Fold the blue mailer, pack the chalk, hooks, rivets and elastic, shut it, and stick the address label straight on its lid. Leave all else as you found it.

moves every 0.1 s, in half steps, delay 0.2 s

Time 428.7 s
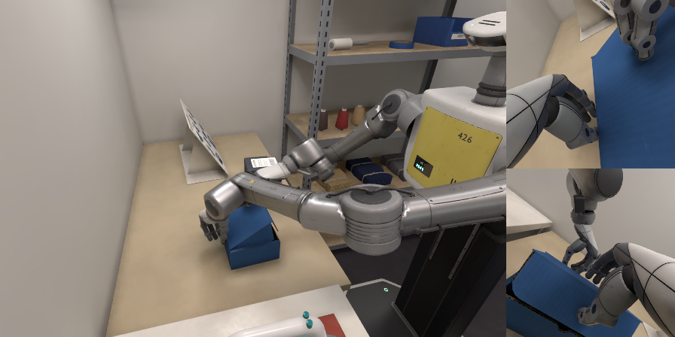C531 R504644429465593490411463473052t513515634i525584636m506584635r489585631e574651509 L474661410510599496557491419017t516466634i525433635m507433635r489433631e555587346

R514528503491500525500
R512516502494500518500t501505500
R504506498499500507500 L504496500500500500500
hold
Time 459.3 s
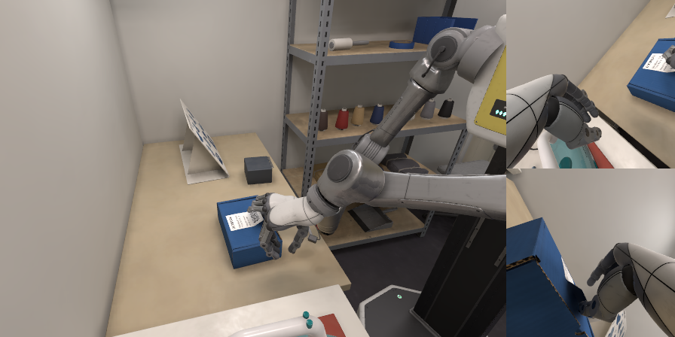C531 R502652428438560551423441477019t514525635i517572635m506547580r489543571e607619475 L517619359500600500599500485017t516466634i525433635m507433635r489433631e607540299

R492496497499498466500t500501500
R495498498499498466500
R496500500500498463500
R495500498500498463500t500502500e462488485
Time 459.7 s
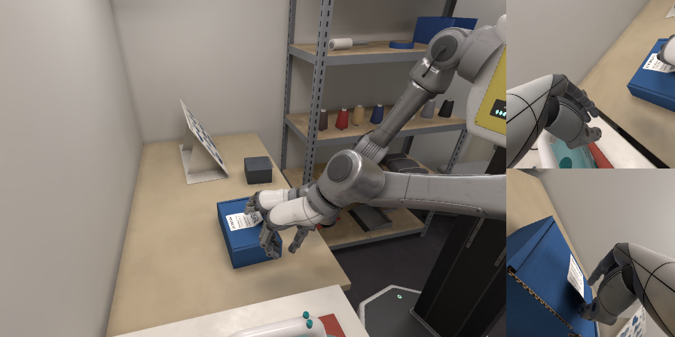C531 R500652427456575549410463476021t514523634i517573636m506547580r489543571e605619473 L517619359500600500599500485017t516466634i525433635m507433635r489433631e607540299

R496502500499498466500
R496500500499500466500t500503500
R496502500498500464500
R497502497498498464500t500503501
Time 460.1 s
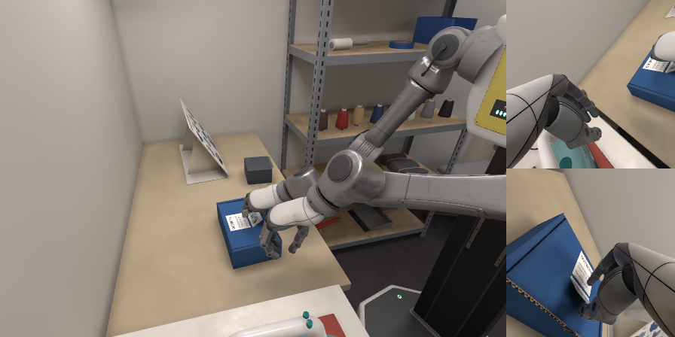C531 R500654427477585548404489474020t514524634i517573636m506547580r489543571e599617470 L517619359500600500599500485017t516466634i525433635m507433635r489433631e607540299

R497502497499498466500
R497506499499498466500t500504499i500497499
R500508500499500472500t501511497i502490498m500500498r500500498
R504510500500500485500t501513497i502487497m500500496r500500497
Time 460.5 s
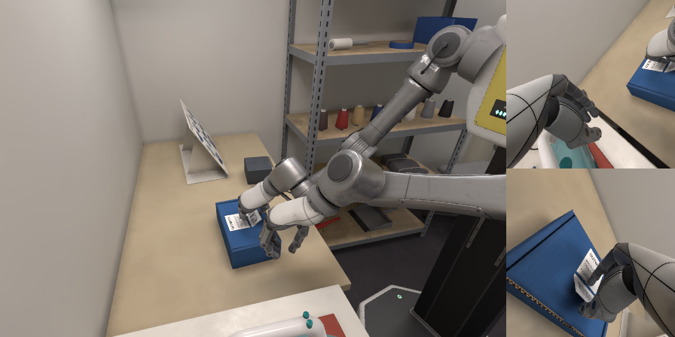C531 R499654427500588547405514473019t514525635i516573635m506547580r489543571e591614466 L517619359500600500599500485017t516466634i525433635m507433635r489433631e607540299

Rt501514497i502489498r500500497
Rt501511498i501496499m500500497r500500497
Rt500505499i500501500m500500498r500500497
R506506500499500503500t499501500i499505501m500500498r500500499
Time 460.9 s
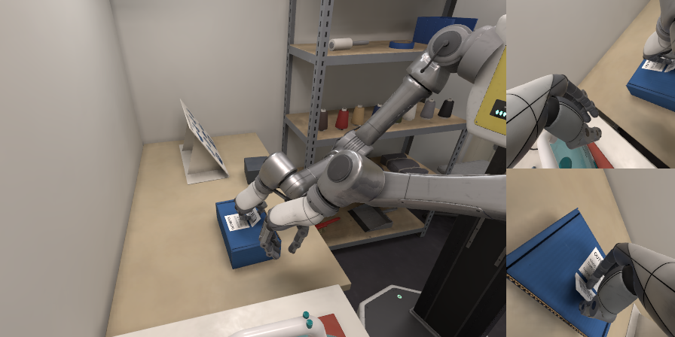C531 R500654427511587547407526472012t515528634i517564633m507547577r489544568e586612463 L517619359500600500599500485017t516466634i525433635m507433635r489433631e607540299

R510506503499498507500t498490501i499516503m500500501r500500502
R515504505497498510500t497480500i499528502m500500502r500500505
R519504505497498510500t496477500i498531502m500501504r500500505
R519504505497500510500t496473500i499537502m500500502
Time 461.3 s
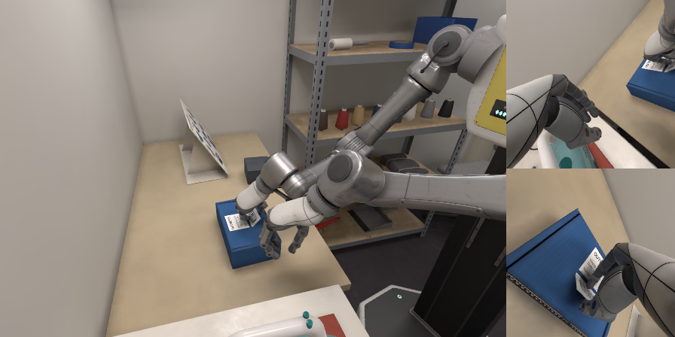C531 R500654427508588547407524471011t515529634i517565633m507547575r489543566e588613464 L517619359500600500599500485017t516466634i525433635m507433635r489433631e607540299

R520506507499500507500t496478499i500535500m500500502
R516512508500500504500t499495500i502531498m500500502
R511514506499502503500t500502500i503524497
R510512504498502501500i504518497
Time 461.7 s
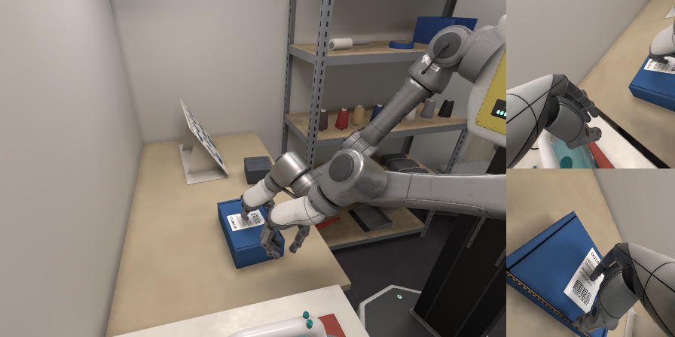C531 R503653428500589545406516470049t511503634i515589635m507547578r489543571e593615468 L518618359500600500599500485017t516466634i525433635m507433635r489433631e607540299

R510512504500500500500i505511498
Rt500501500i506506499
Ri506502500
R503508501i506499501
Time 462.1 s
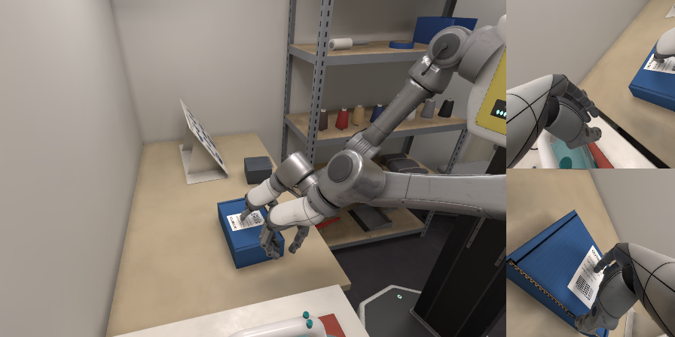C531 R505654429497590543405511470056t511505634i514608633m507547580r489543571e597616470 L517619359500600500599500485017t516466634i525433635m507433635r489433631e607540299

Ri506496502
Ri506494502
Ri506492503
Ri506490503
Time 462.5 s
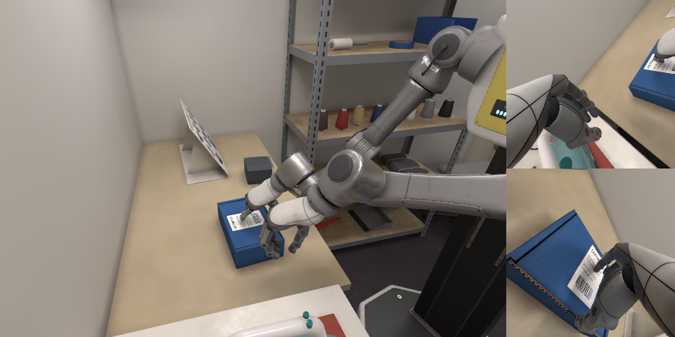C531 R505654429497590544405511470056t511506634i515607633m507547580r489543571e597616470 L517619359500600500599500485017t516466634i525433635m507433635r489433631e607540299

R504492498i506489503
R503468497501500497500i506487502
R488462487500500504500i503490501
R469476472496498512500i497499499
R465502467495498515500i496502499
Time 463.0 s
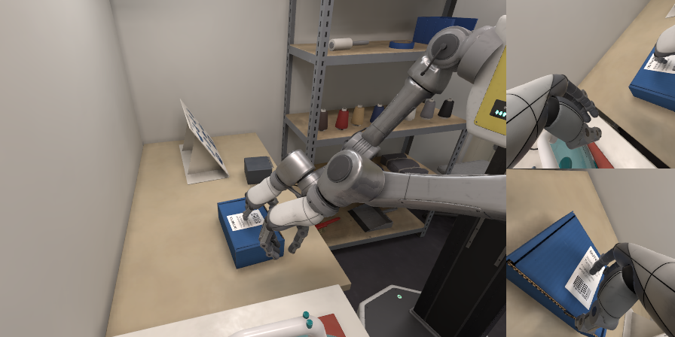C531 R505651429497590544405511470050t511506634i520596636m507547580r489543571e596616470 L517619359500600500599500485017t516466634i525433635m507433635r489433631e607540299

R472526473495498513500i496503499
R482530483497498510500
R495522493e497498499
R502514499
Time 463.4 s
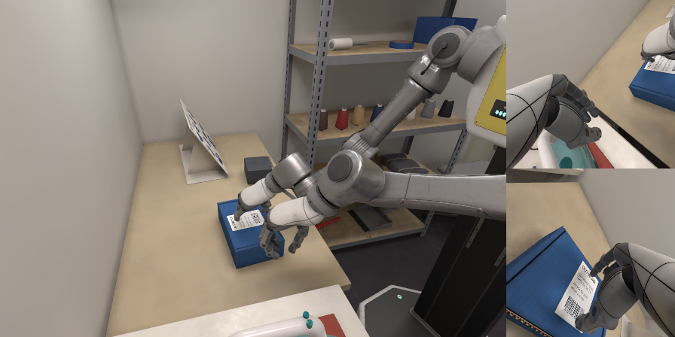C531 R497651422489591541405502469049t511506634i517595635m507547580r489543571e593615466 L517619359500600500599500485017t516466634i525433635m507433635r489433631e607540299

R504512500
R504500500
R503482501
R497474510i501500501
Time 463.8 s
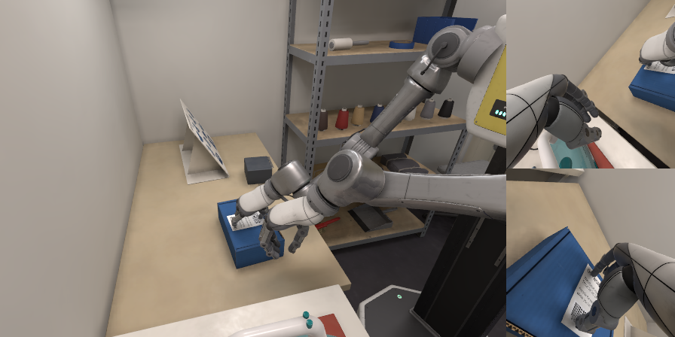C531 R496655421486590540405500468050t511506634i515596635m507547580r489543571e594615466 L517619359500600500599500485017t516466634i525433635m507433635r489433631e607540299

R496478521
R493488531
R491494536
R491502532
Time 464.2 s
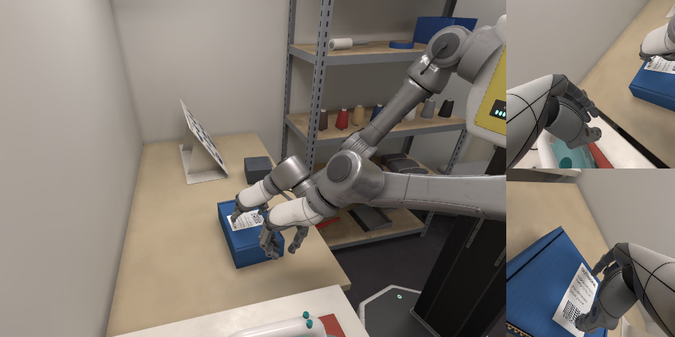C531 R495651424486590540405500468050t511506634i516597636m507547580r489543571e593615468 L517619359500600500599500485017t516466634i525433635m507433635r489433631e607540299

R496514521
R498518512
R502514504
R503510501
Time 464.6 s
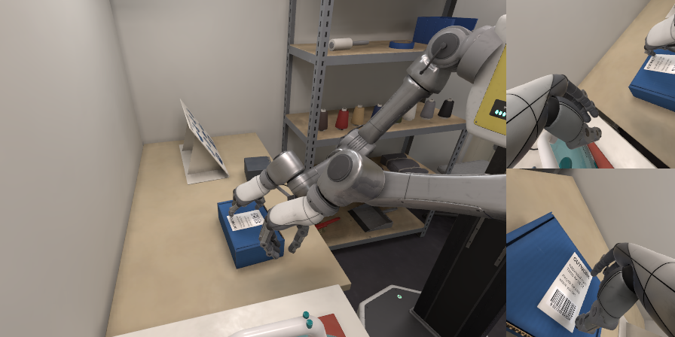C531 R493653431487591540405500468050t511506634i516597636m507547580r489543571e593614472 L517619359500600500599500485017t516466634i525433635m507433635r489433631e607540299

R504510500
R504510500
hold
Ri502499500
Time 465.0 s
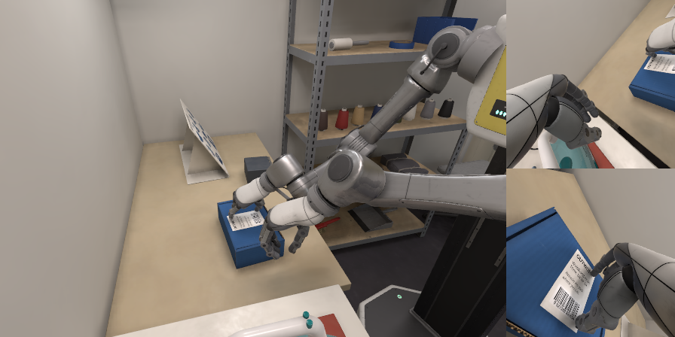C531 R493655431486590540405499468050t511506634i515597636m507547580r489543571e594614472 L518619359500600500599500485017t516466634i525433635m507433635r489433631e607540299

hold
R503508501i502499500
R503508501499500498500
R505508502497500503500
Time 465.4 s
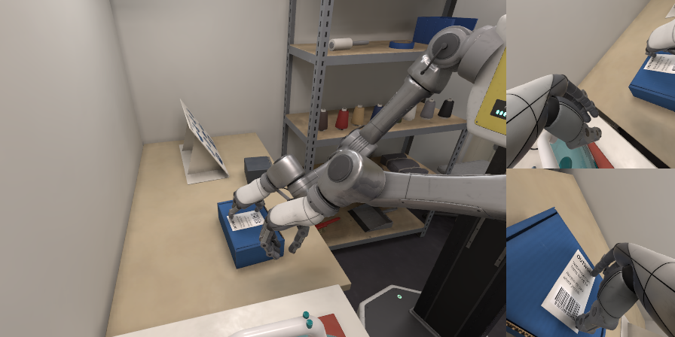C531 R493655431485590540405498468050t511506634i515596635m507547580r489543571e594614472 L517619359500600500599500485017t516466634i525433635m507433635r489433631e607540299

R505508502497500508500i503499500
R505508502497500508500
R505508502498500505500
R504508500i499501500
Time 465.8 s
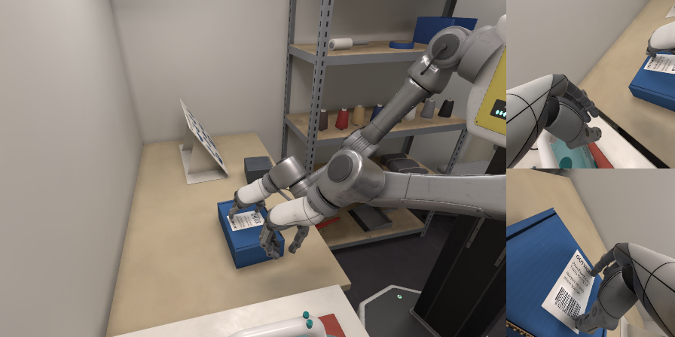C531 R493655431481590538406493468050t511505634i517595635m507547580r489543571e596615473 L517619359500600500599500485017t516466634i525433635m507433635r489433631e607540299

hold
hold
R504506500
R504492500t500501501
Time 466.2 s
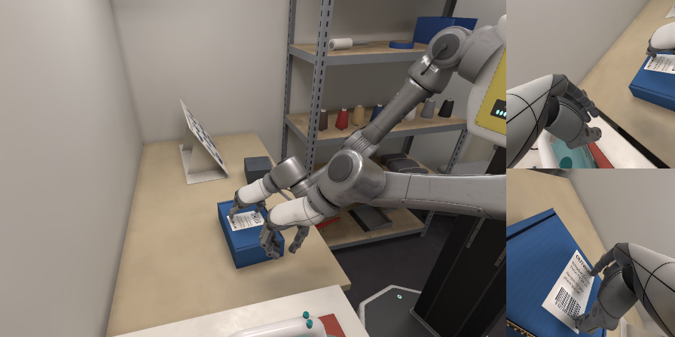C531 R493655431480590538406493468050t511505633i517596635m507547580r489543571e597615473 L517619359500600500599500485017t516466634i525433635m507433635r489433631e607540299

R504478498
R507474486
R513482473
R514490466
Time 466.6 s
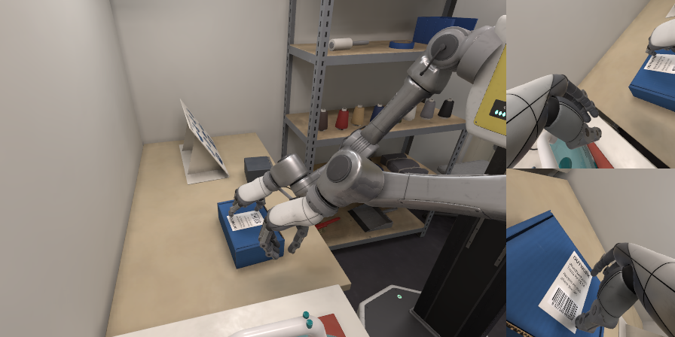C531 R493653431480590538406492468049t511506634i517596635m507547580r489543571e597616474 L517619359500600500599500485017t516466634i525433635m507433635r489433631e607540299

R513498464t500499499
R512508471
R509514479e497500486
R506514489
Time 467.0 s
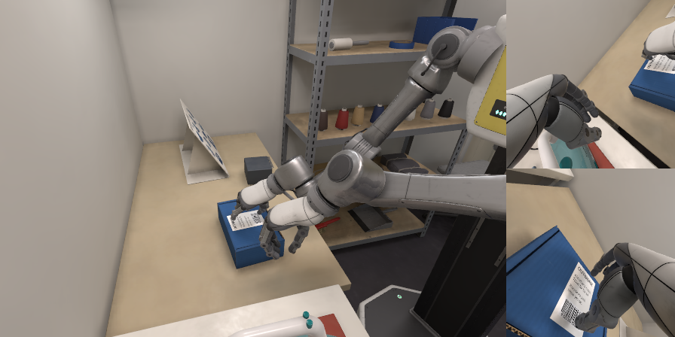C531 R496652424479590537406492468050t511506634i517596635m507547580r489543571e597616470 L517619359500600500599500485017t516466634i525433635m507433635r489433631e607540299

R504512498
R504510500
R504508498
R502510499
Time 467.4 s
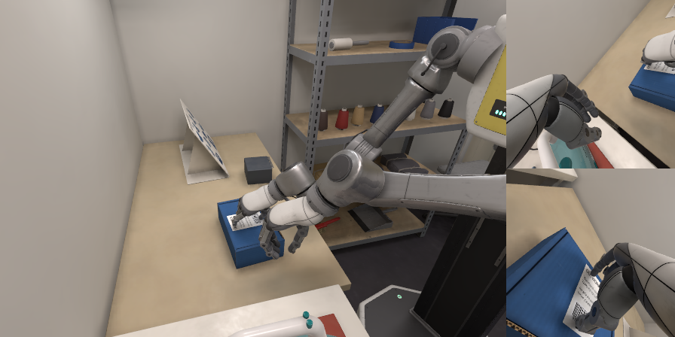C531 R496655422479590538406492468050t511505633i517596635m507547580r489543571e597617468 L517619359500600500599500485017t516466634i525433635m507433635r489433631e607540299

R502506499t500501501
R503490501500502500500t500501501
R505474502499502498500
R510472513502500495500
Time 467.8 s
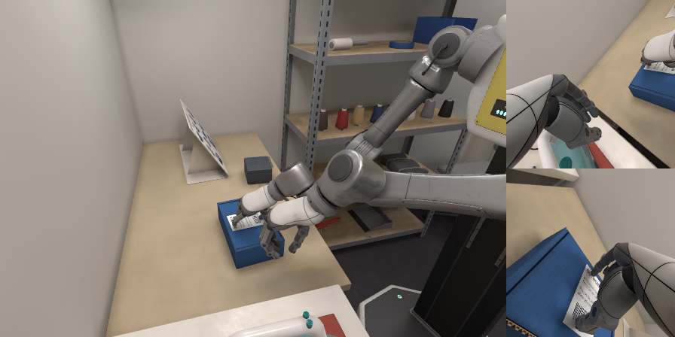C531 R496655422480590538406493468050t511506634i517596635m507547580r489543571e597617468 L517619359500600500599500485017t516466634i525433635m507433635r489433631e607540299

R518484527504500490500
R518500529504500488500
R514510523504500488500
R507512512
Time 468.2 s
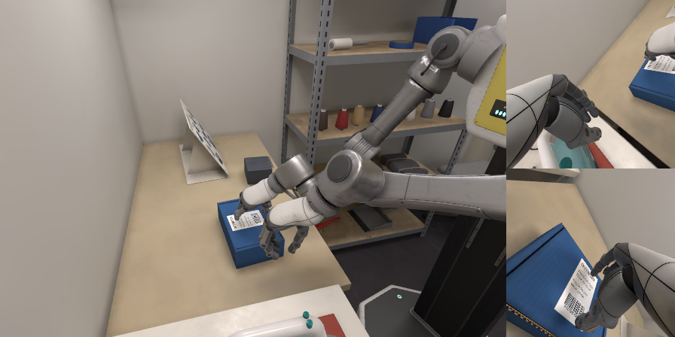C531 R499651426485591540405499468049t511506634i517596635m507547580r489543571e596616470 L517619359500600500599500485017t516466634i525433635m507433635r489433631e607540299

R503510501
R502510499
R504510498
hold
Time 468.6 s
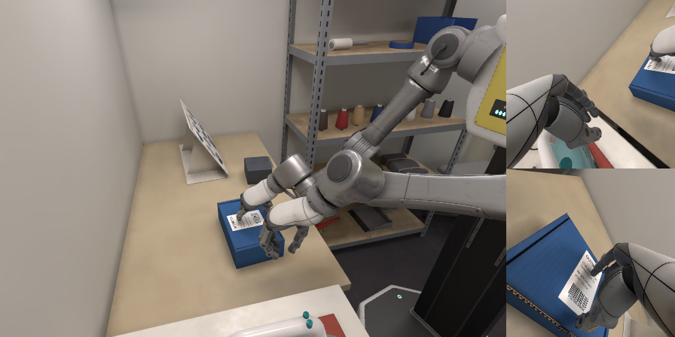C531 R500654428489591541405503468049t511506634i516596635m507547580r489543571e596616471 L517619359500600500599500485017t516466634i525433635m507433635r489433631e607540299

Ri501501501
hold
hold
R502494504
R503476503i502502500
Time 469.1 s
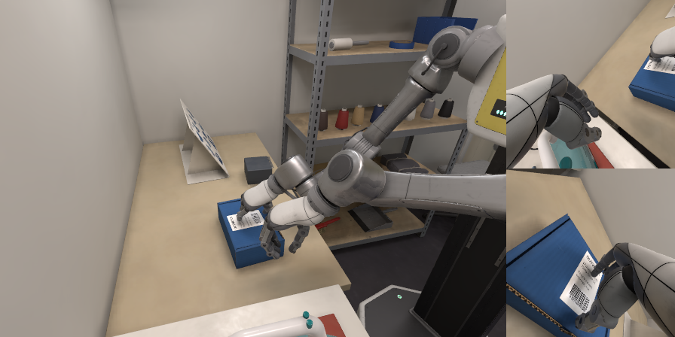C531 R500655428488591541405502468049t511506634i515595635m507547580r489543571e597616471 L518619359500600500599500485017t516466634i525433635m507433635r489433631e607540299

R503438501500500500500
R503406503499500503500i500500499e476486510
R507404527500500504500i499499500e480484525
R510420556e493484542
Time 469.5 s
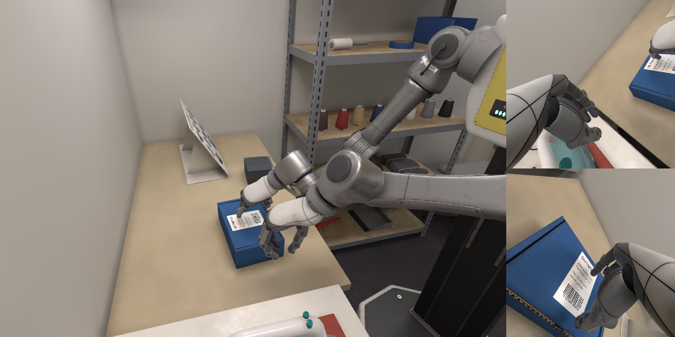C531 R500649428488591541405502468050t511506634i517597636m507547580r489543571e596616472 L517619359500600500599500485017t516466634i525433635m507433635r489433631e607540299

R512442582e506484556
R513458594500502500500e514484566
R515468600
R515472600
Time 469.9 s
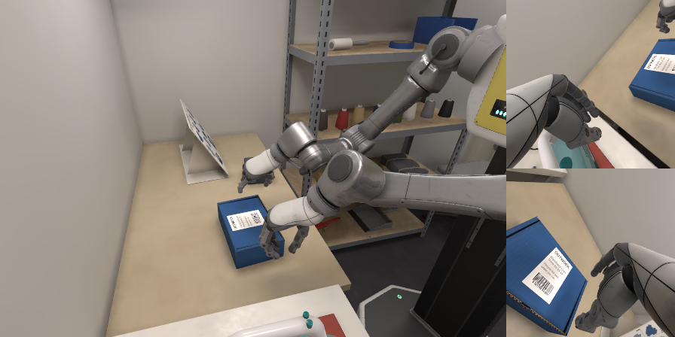C531 R501633437486591540405500468050t511506634i516596636m507547580r489543571e595612481 L517619359500600500599500485017t516466634i525433635m507433635r489433631e607540299

R515474600
R515476600
R513476601
R513476594
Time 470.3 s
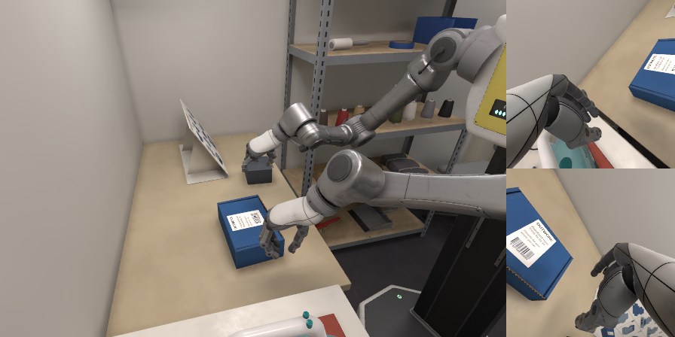C531 R504626462486591540405500468049t511506634i516596636m507547580r489543571e602609497 L517619359500600500599500485017t516466634i525433635m507433635r489433631e607540299

R511484558
hold
hold
hold
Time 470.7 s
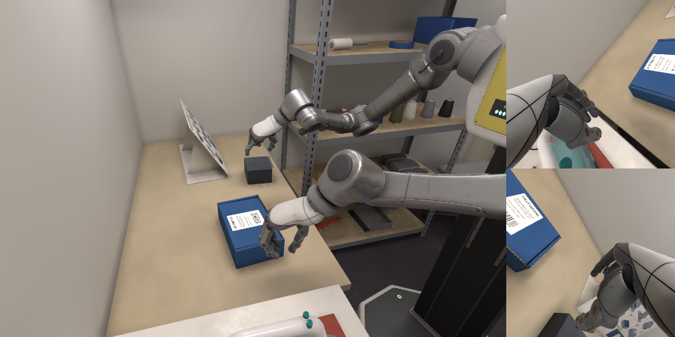C531 R506622480487591540405500468049t511506634i516596636m507547580r489543571e609604509 L517619360500600500599500485017t516466634i525433635m507433635r489433631e607540299

R502498499
hold
hold
hold
